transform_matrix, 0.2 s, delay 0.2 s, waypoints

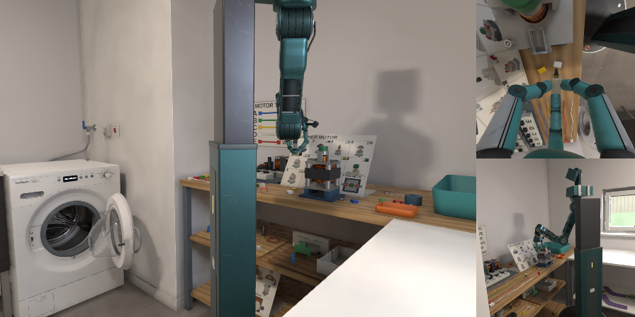R 242 352 197, -5 1 -100, -100 -3 5, 15, tips 0 -15 152, 15 9 152, -13 7 152. Base. Camera -283 -900 296, 20 97 -10, 98 -20 0
matrix: 0.031 -0.998 -0.053 0.242 -0.999 -0.032 0.007 0.352 -0.008 0.053 -0.999 0.197; gripper: 0.015; thumb: 0.000 -0.015 0.152; index: 0.015 0.009 0.152; middle: -0.013 0.007 0.152
base: 0.000 0.000 0.000

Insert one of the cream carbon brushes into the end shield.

matrix: 0.006 -0.999 -0.048 0.263 -1.000 -0.006 -0.003 0.339 0.003 0.048 -0.999 0.224; gripper: 0.001; thumb: 0.000 -0.008 0.149; index: 0.007 0.002 0.148; middle: -0.008 0.005 0.149
base: 0.000 0.000 0.001
